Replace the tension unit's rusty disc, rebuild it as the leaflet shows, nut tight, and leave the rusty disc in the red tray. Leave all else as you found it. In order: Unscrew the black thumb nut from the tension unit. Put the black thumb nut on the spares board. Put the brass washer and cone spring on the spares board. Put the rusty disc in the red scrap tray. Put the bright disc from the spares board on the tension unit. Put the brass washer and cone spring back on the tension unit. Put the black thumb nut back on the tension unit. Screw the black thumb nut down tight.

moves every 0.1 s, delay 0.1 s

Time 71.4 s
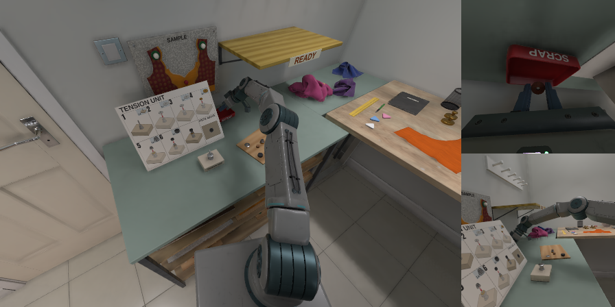C548 R488650467443574535447500415026e537590361

R500520502
R500513500
hold
R501502500
hold
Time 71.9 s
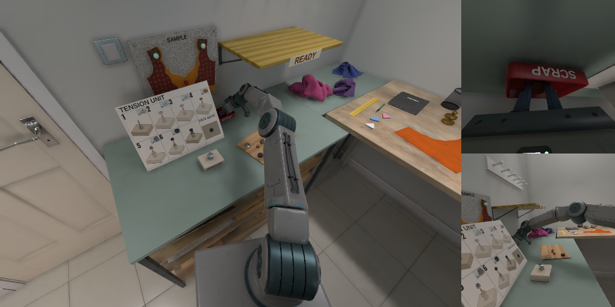C548 R489657468443574535447500415026e537595362

R500500500
R500500500500500499510
R500499500500500500506
R500498500500500500500
hold
R500499500
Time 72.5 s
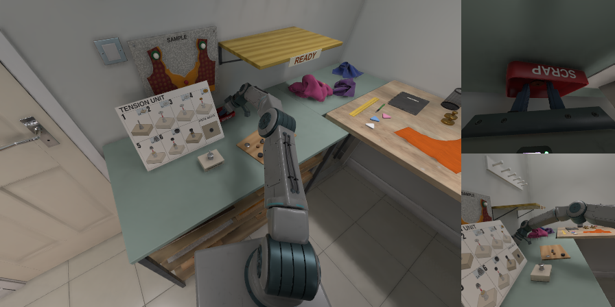C548 R489657468443574535447500415032e537595362

R501495499
R502489498
R504481497
R505478494
R509481481
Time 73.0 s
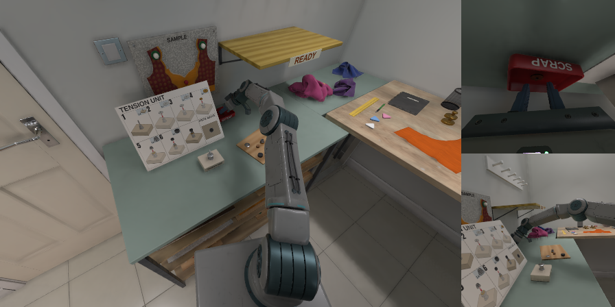C548 R490651467443574536447500415032e537592361

R512490465
R517497452
R519502447
R521503445
R522503445
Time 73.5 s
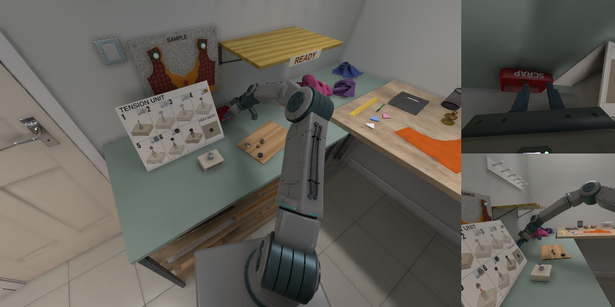C548 R497648447443574536447500415032e552571351

R524502448499499499500
R523501452498496498500
R517500465497491495500
R511500478495486493500
R507500487495484490500
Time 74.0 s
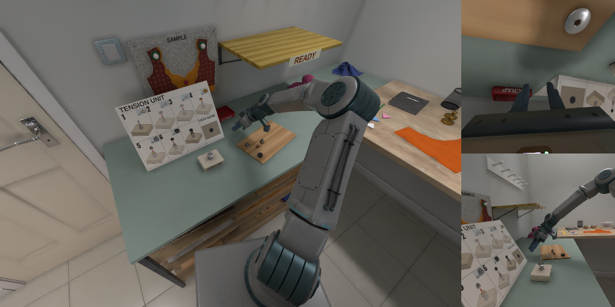C548 R506648425444577530453501412032e565558338

R508500488495484490500
R508498487496484489500
R508499488497483489505
R507499488498483489500
R508499488498484489500
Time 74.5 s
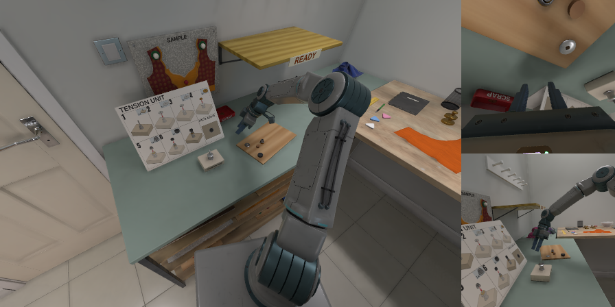C548 R511648419454588510480501402037e559556338

R508499488498484489500
R508499488499484489500
R508499487500484489500
R508498487501484489500
R508499488501484489500
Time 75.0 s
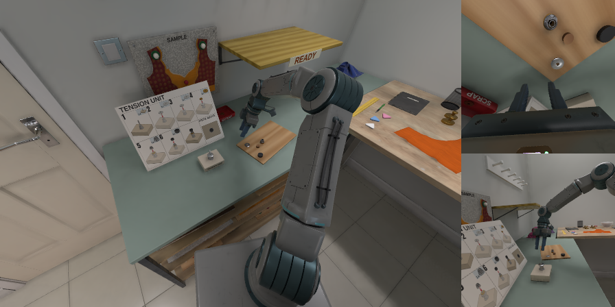C548 R515648413470595498507500400037e554553338

R509499489502484489500
R509499488502484490500
R508499487503483490500
R508500488504484490500
R508501489504485491500
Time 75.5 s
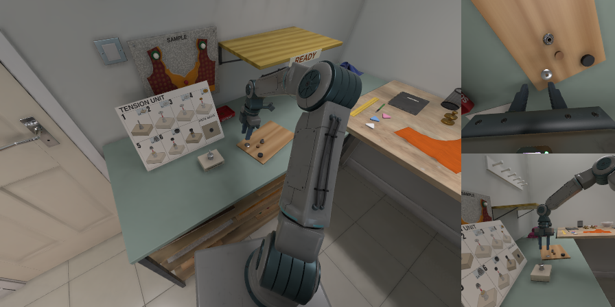C548 R519647407489599496535500406037e550549336

R508501491503488492500
R506503493503490494500
R504507496502494496500
R502510498
hold
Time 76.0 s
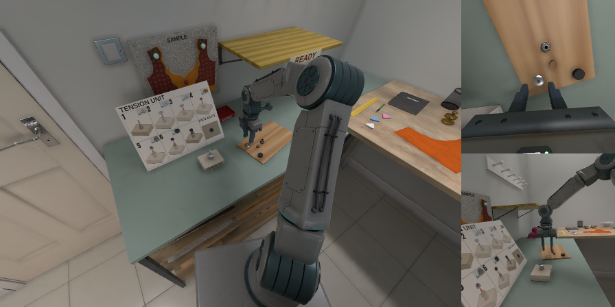C548 R522649403500600500551500414037e547545332

R500503500500500500500
hold
hold
hold
R498507499
R497514498
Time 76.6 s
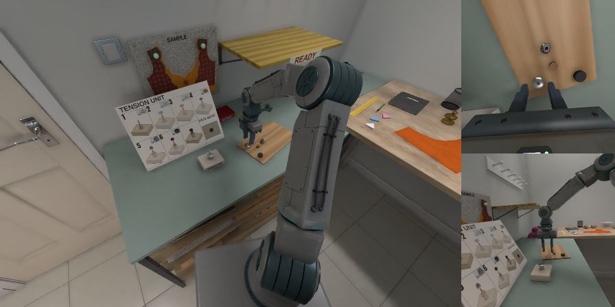C548 R522650403500600500551500414037e547545333

R497517499
R499514500
R500509500
R500506500
R500502500
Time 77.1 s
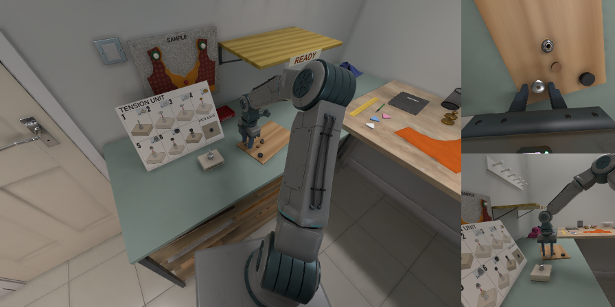C548 R521657403500600500551500414037e547548336

R500501500
hold
hold
R500500500500500500485
hold
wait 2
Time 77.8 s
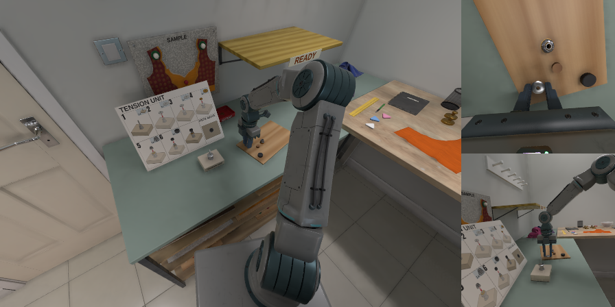C548 R521658403500600500551500414026e547548336

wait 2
R500493500
R499484499
R494472496
R487466492
R475463485
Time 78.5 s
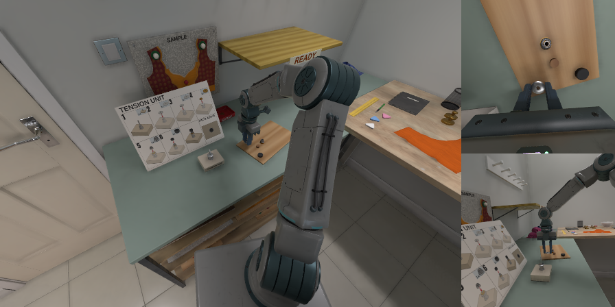C548 R519650402500600500551500414026e546546333

R464465479
R457470475
R454475474
R453481472
R452485471
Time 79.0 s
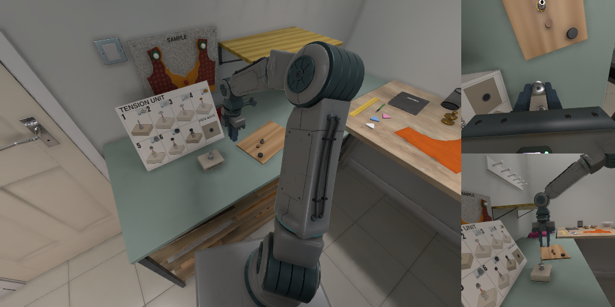C548 R500635391500600500551500414026e538536323

R453491472
R457497475
R467506481
R479512487
R490514494
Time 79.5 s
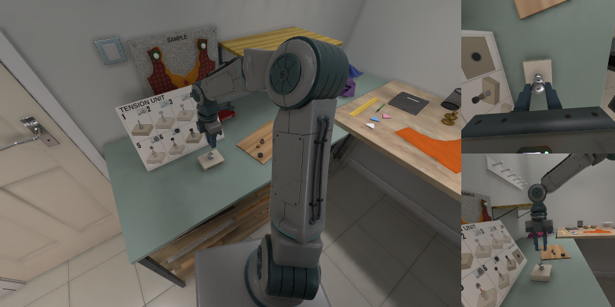C548 R480633379500600500551500414026e529533319

R497511499
R500507500
hold
hold
R500500500
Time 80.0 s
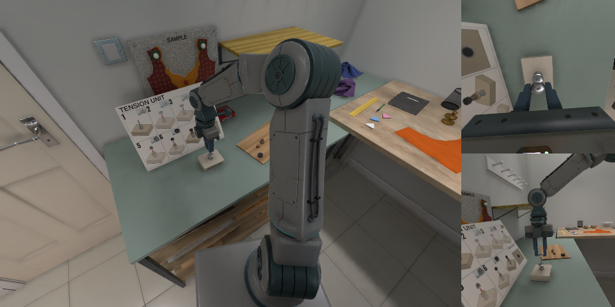C548 R478637379500600500551500414026e527534321

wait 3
R501501500
R501503500
R501504500
R500505500
R500506500
R500506500
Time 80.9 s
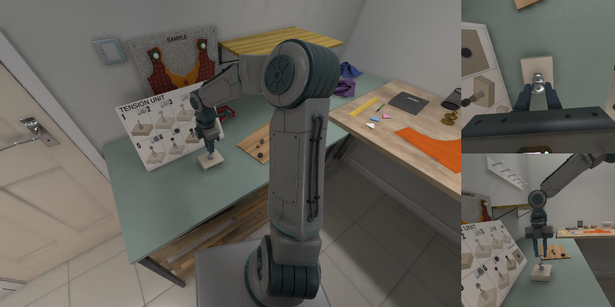C548 R479639379500600500551500414026e527535321

R500506501
R500505500
R500506500e502503505
R500506500
R501506500
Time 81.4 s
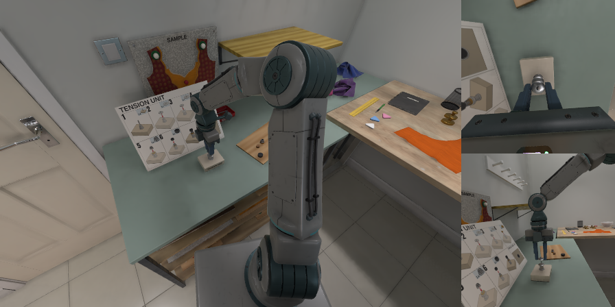C548 R478642379500600500551500414026e527536323

R500505500
R500505500
R500506500
R500506500
R500506500
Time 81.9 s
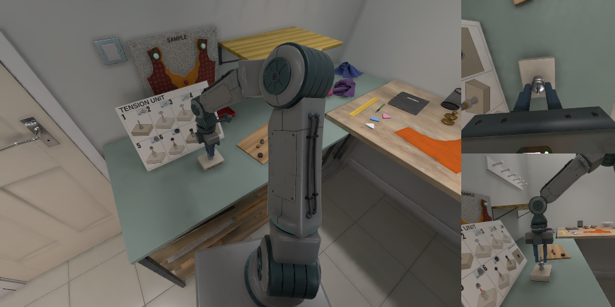C548 R478645379500600500551500414026e527537325

R500506500
R501505500
hold
R500500500
hold
hold
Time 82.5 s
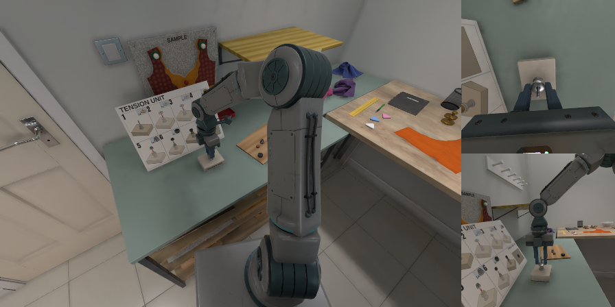C548 R478647379500600500551500414026e527537326

hold
hold
hold
R500500500500500500511
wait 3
R500493500
R500478500
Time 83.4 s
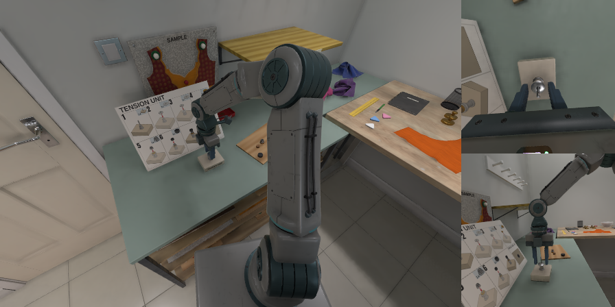C548 R478647379500600500551500414037e527538326

R503467501
R511470505
R522481511
R536491518
R547496522
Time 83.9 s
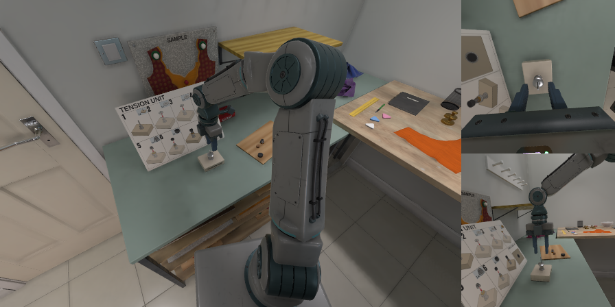C548 R482635381500600500551500414037e530534320

R553500525
R555504527
R555508527
R555510527500500500494
R554512526
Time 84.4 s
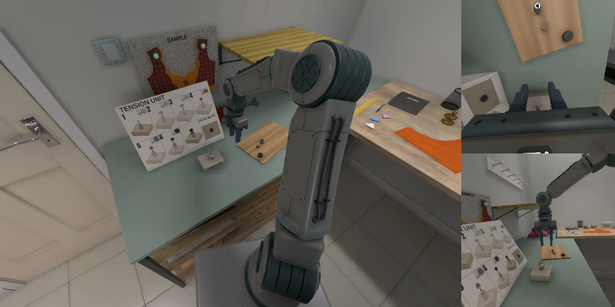C548 R508636393500600500551500414037e541536322

R553514526
R552518525
R546520522
R535522517
R521521510
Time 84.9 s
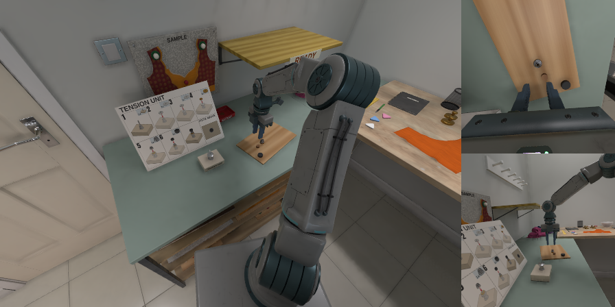C548 R534643405500600500551500414031e552544329

R509517505
R502510502
hold
hold
R500500499
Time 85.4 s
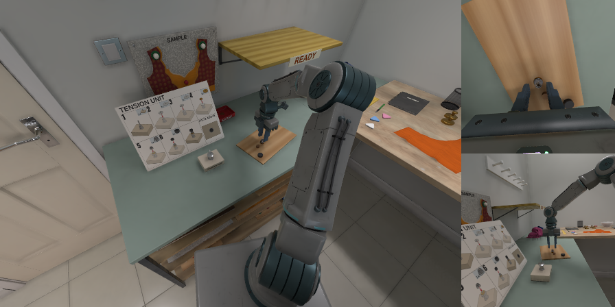C548 R539651408500600500551500414031e555548333

hold
hold
R500505500
R500513500
R500517500
R500514500
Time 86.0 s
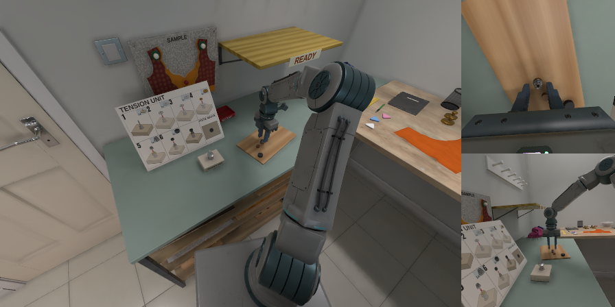C548 R539653408500600500551500414031e555549334

R500509500
R500506500
R500503500
R500502500
hold
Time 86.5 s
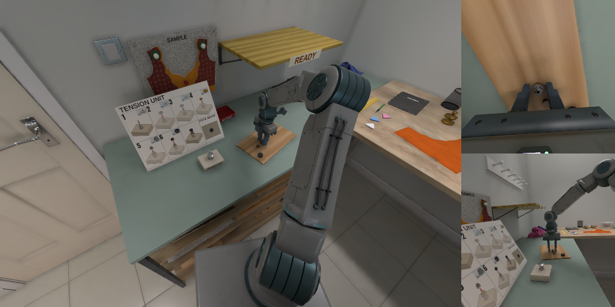C548 R539658407500600500551500414031e555551336

hold
hold
R500499500500500500487
hold
hold
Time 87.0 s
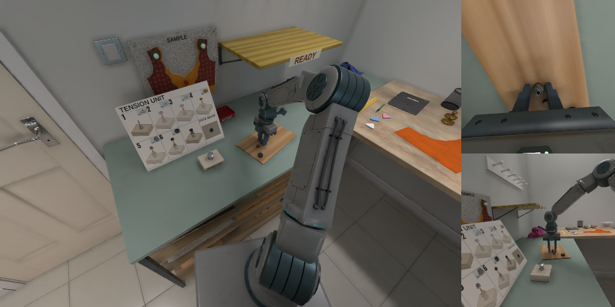C548 R539658408500600500551500414020e555551336

hold
R500500500500500500497
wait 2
R500493499
R499485499
R494475497
R487471494
R475469488
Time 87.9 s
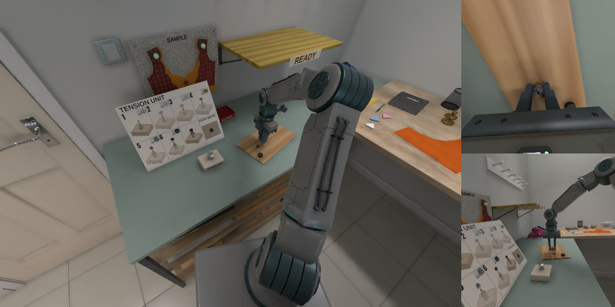C548 R539653407500600500551500414020e554548334

R466470483
R458474479
R454478478
R453482477
R453484477500500500500
